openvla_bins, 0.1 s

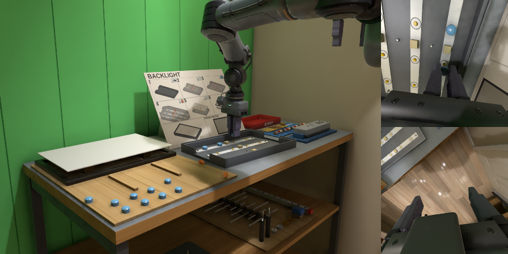R 490 -258 1008, 0 97 22, 95 -7 31, 94. L 163 21 1241, 0 97 23, -62 -18 76, 16. Base. Camera 342, 0 -97 -22

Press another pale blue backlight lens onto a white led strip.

128 128 128 128 128 128 255 128 133 129 128 128 128 0 128 128 128
